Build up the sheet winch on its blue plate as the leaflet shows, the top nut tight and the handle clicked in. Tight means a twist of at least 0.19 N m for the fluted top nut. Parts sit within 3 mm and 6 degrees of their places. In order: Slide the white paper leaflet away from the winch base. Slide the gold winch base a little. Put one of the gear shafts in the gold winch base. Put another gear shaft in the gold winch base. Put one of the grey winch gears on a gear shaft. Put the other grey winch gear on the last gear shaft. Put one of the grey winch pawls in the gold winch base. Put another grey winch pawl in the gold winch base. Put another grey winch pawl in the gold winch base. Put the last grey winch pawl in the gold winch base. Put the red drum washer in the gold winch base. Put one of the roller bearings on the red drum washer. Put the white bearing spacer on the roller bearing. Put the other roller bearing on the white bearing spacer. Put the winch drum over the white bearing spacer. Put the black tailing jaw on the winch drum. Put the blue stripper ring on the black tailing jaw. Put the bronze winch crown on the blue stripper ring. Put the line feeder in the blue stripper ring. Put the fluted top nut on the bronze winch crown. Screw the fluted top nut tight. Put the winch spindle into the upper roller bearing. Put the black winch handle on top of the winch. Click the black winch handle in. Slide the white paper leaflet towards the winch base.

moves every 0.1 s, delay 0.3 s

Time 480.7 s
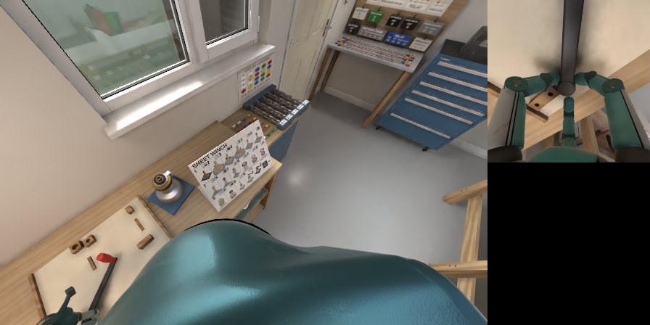C556 R358698217500600500590500457039t500474652i517510653m467519653e436624227

R504486504498508499500m503498500
R505489505497512499500m504498500
R506492507495515499500m504498500
R507493508495518499500m504498500
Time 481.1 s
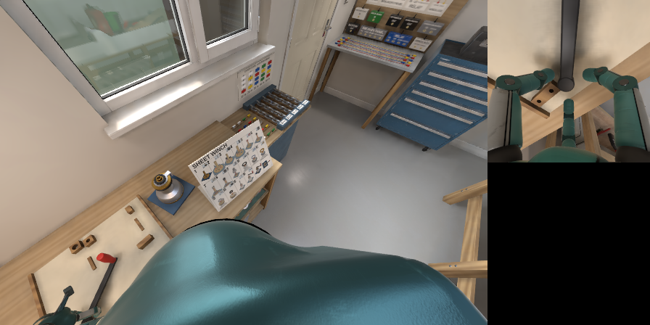C556 R359694217500600499588499452053t500467652i528516653m466520653e437625228

R508495509495519499500
R507495509495519500500
R507495509495519500500t500499501
R507495509495520500500
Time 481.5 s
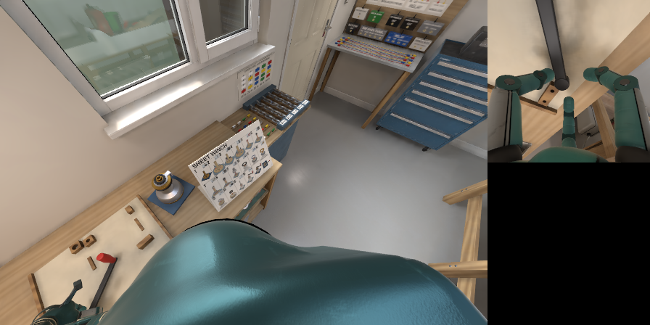C556 R362691220500600492574495432050t500467652i529517653m470517653e439627230

R506496509495520500500
R505497508495519500500
R505497507495519500500
R505497507495519501500
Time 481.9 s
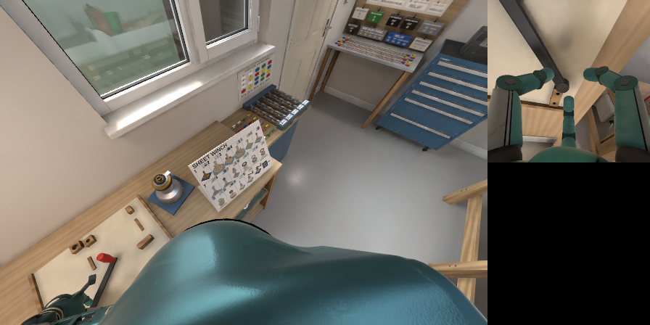C556 R365689224496599485552489415051t500466653i529517653m471517653e441629233

R503497506495519502500
R503497506495519502500
R502497506495519502500
R502498506495519502500
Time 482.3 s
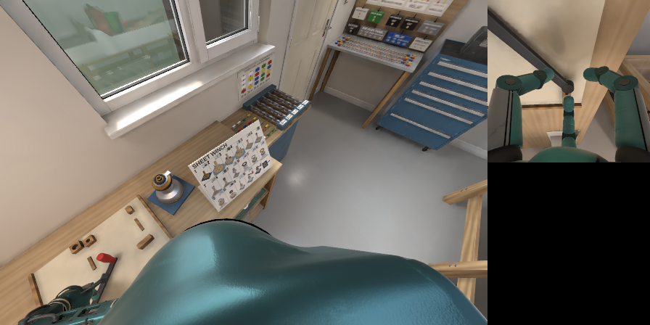C556 R366688226489597480527483405051t500466653i529517653m471517653e442631235

R501498505495519502500
R501498505495519502500
R500498505494519503500
R500498505494518503500
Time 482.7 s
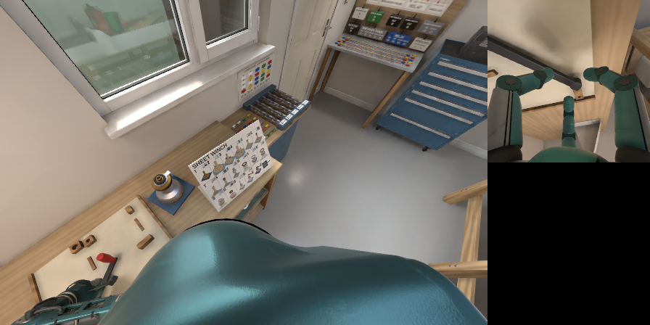C556 R367687229480595477501477403051t500466653i529517653m471517653e444632236

R500498506494518503500
R500499506495519502500
R500500506495519502500
R499499506495519503500
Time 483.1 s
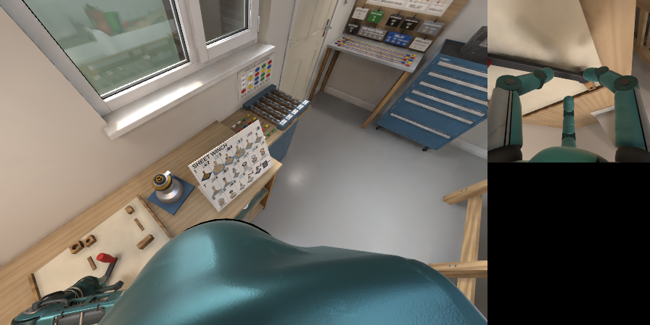C556 R366686231469592476477468408051t500466653i529517653m471517653e445633238

R500499506494519503500
R500499507494519503500
R500500507494518502500
R500500507494519502500
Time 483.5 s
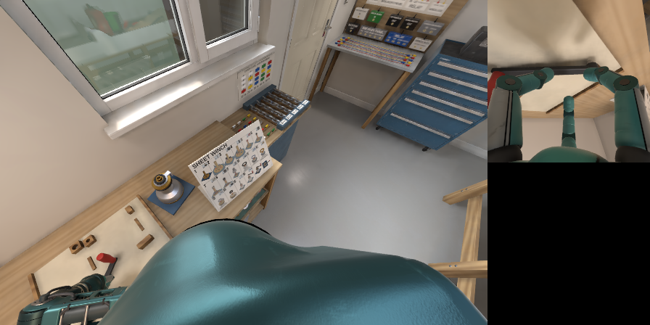C556 R366685233459589479454460420051t500466653i529517653m471517653e447634239

R500500507495519502500
R501500507495519502500
R501500507495519502500
R502501508494519502500
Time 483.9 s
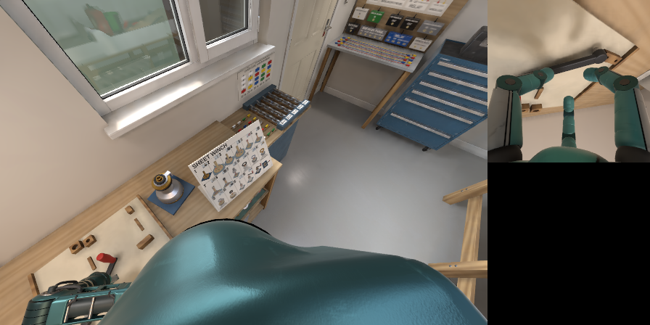C556 R366685236451586484436453439051t500466653i529517653m471517653e448635241

R503501507494519502500
R503502507494519501500
R503502507494519501500
R504502507495519500500
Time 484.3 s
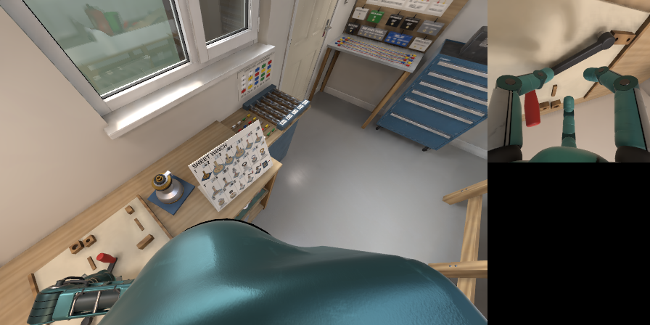C556 R366685240445583492424447462051t500466653i529517653m471517653e450636242

R505502507495519500500
R505503507494519500500
R506503506494519500500
R507503506494518499500
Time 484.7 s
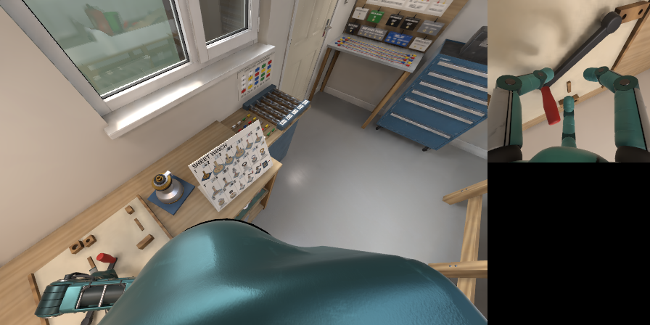C556 R368686243444583501418444489051t500466653i529517653m471517653e451637243

R507504505494517498500
R506504504495516498500
R505503503496513499500
R504502502497509499500
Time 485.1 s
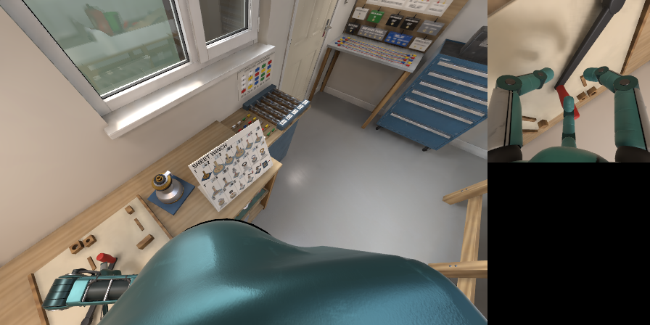C556 R370688246446584509418445515051t500466653i529517653m471517653e452638244

R502501501498505500500
R501500500
R500500500500500500500
hold
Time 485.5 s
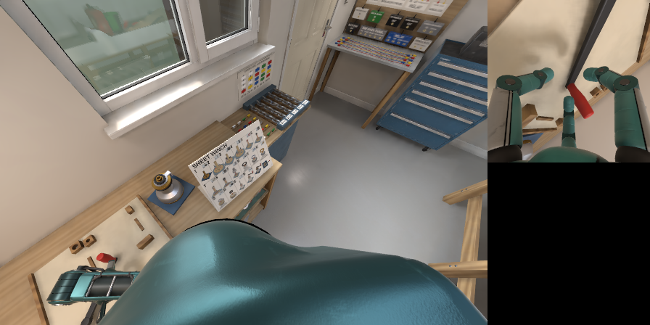C556 R372689246449585513420447529051t500466653i529517653m471517653e453638245

hold
B499500499
B491500498
B476500495
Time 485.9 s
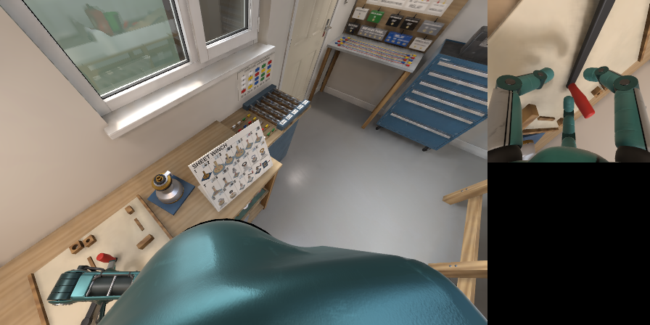C556 R372689246449585513420447530051t500466653i529517653m471517653e453638245

B460500491
B450501487
B447501487
B451501489
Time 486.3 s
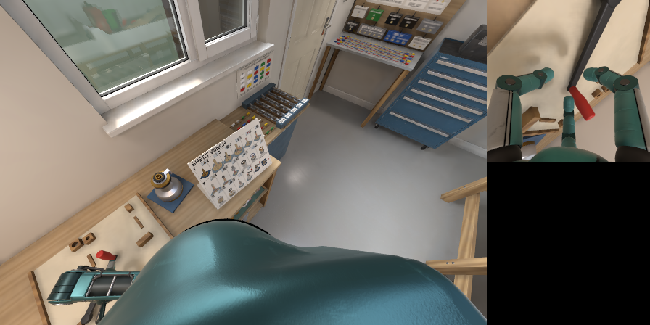C556 R372689245449585512420448530051t500466653i529517653m471517653e454638242

R500500502 B462500493
B479500496
B493500504
B501500519
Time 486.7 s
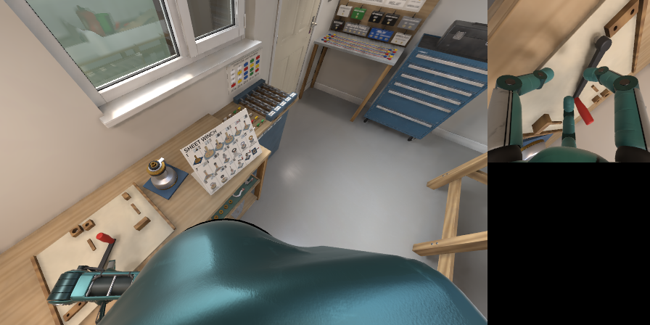C556 R372688247449585513420447529051t500466653i529517653m471517653e452638247

R499501502 B501500540
B501500556
B500500564
R500499497 B500500565
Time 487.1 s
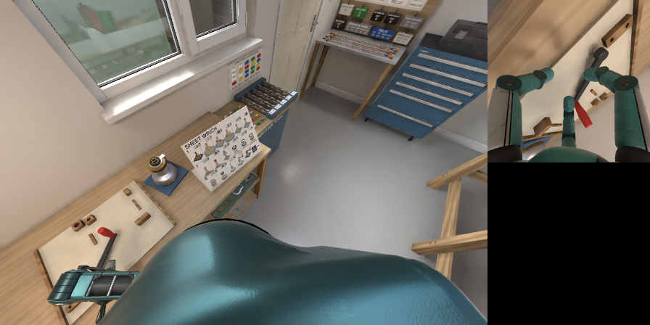C556 R372689246449585512420448530051t500466653i529517653m471517653e453638243

R500500499 B500500559
B500500546
R500500502 B500500527
hold
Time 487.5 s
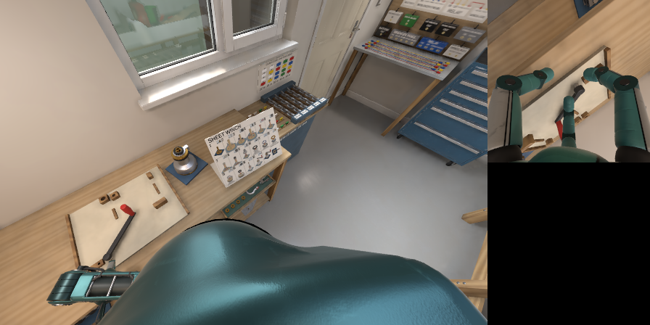C556 R372689246449585513420447529051t500466653i529517653m471517653e453638245

R501500501
R501500501
hold
hold
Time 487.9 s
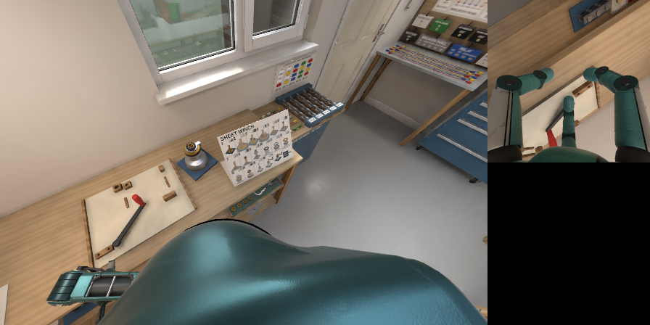C556 R372689246449585513420447529051t500466653i529517653m471517653e453638245

hold
hold
R500500502499504500500t500502500i499499500m502499500
R500500504497508500500
R499500507495512499500
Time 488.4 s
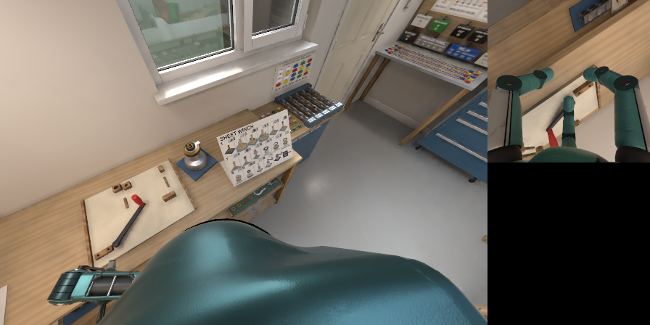C556 R372689246449585513420447530051t500466653i529517653m471517653e453638245

R498500509494515499500
R498499510494518499500
R498499511495519499500
R498499511495519499500
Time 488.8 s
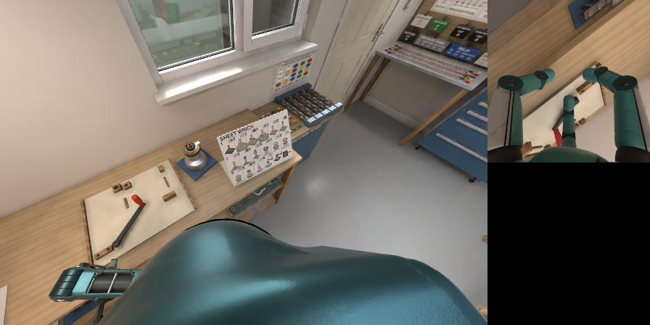C556 R372689249451586515424450542047t500468653i528516653m472516653e452638246

R498499512494519499500
R498499513494519499500
R498498513495519500500
R498498513495519500500
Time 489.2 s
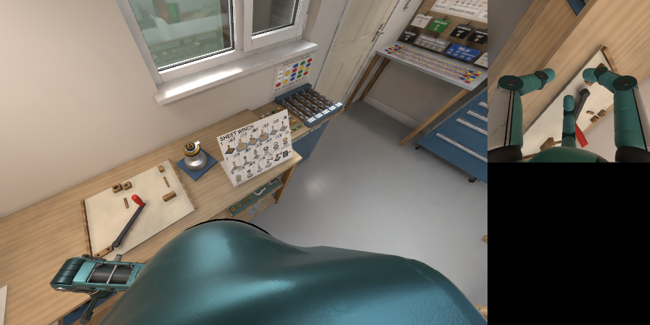C556 R371688253457588521438455564047t500468653i528516653m473516653e450637248

R498499513495520499500
R498499513495520499500
R498499513495519500500
R498498513495519500500
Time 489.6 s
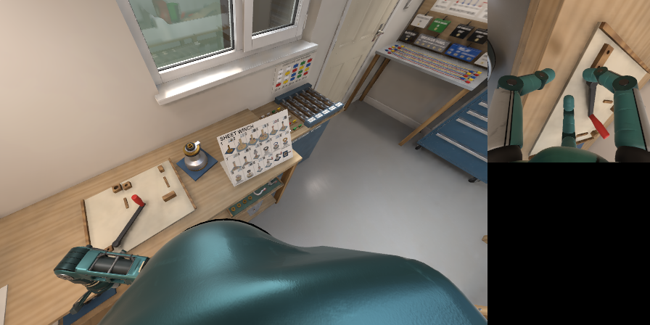C556 R371688259464590525458461582047t500468653i528516653m473516653e449636251

R498498514496519499500
R498498513496519500500
R498498514496519500500
R498498513495520500500
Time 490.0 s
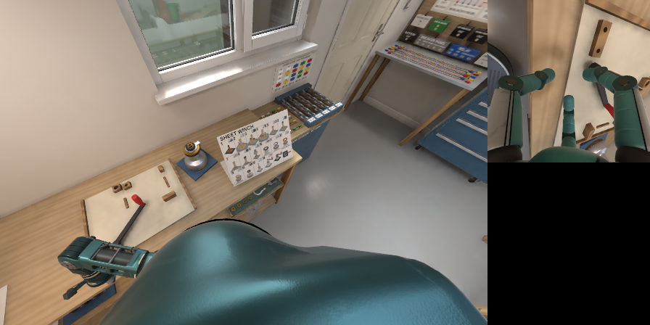C556 R370687264472592527483468593047t500468653i528516653m473516653e447634253

R497498513495520500500
R498498514495519500500
R497498514495519500500
R497498513495519500500
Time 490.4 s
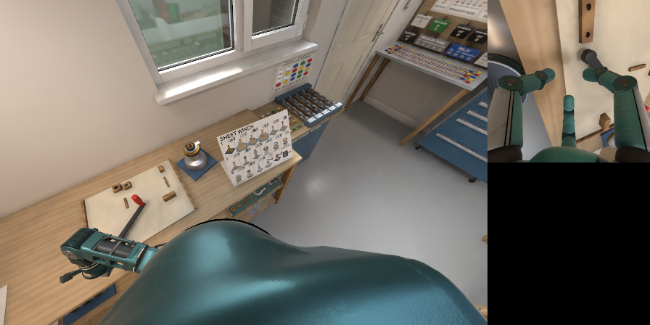C556 R369687270481594528510474596047t500468653i528516653m473516653e446633256

R497498513496519501500
R497497513496519501500
R498498513495519501500
R497498513495520501500
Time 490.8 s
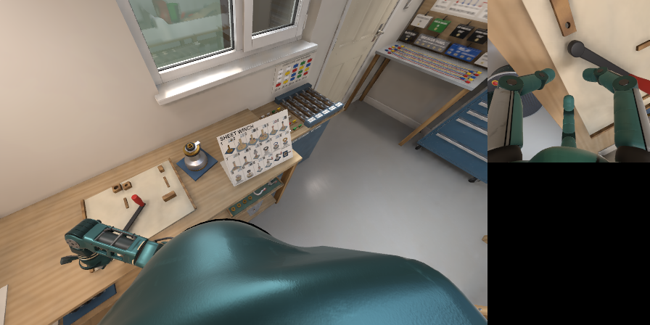C556 R368686275488596525536481591047t500468653i528516653m473516653e445632259

R497499513495520501500
R496498513495519501500
R497498513495519501500
R497498513495519501500
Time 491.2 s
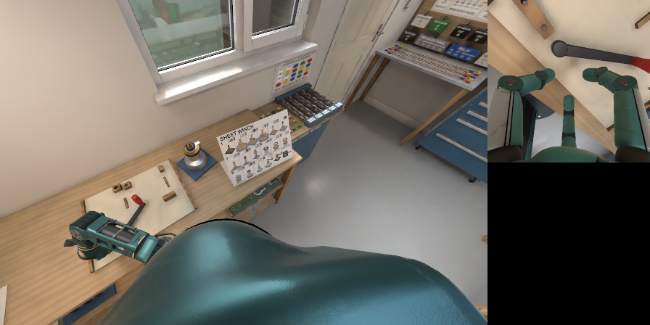C556 R367685280494598521560487579047t500468653i528516653m473516653e444631262

R497499513495519501500
R497499512495519501500
R497500512495519501500
R496500511495519501500
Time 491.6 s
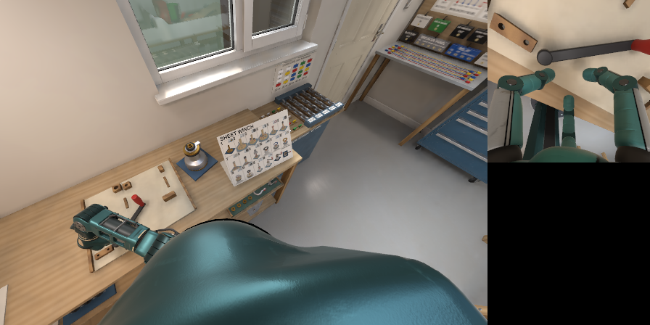C556 R366685286498599514580493560047t500468653i528516653m473516653e443629264

R496501511494519501500
R497501511494519501500
R498502511495519501500
R498503511495519501500
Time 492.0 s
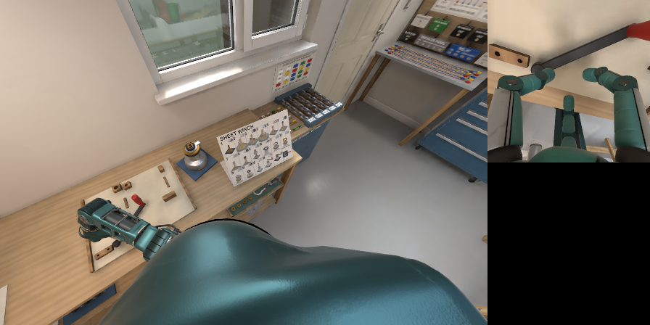C556 R365685290500600507593498537047t500468653i528516653m473516653e442628267

R498504511495519501500
R498506510495519500500
R499508509496519500500
R499509508496517500500
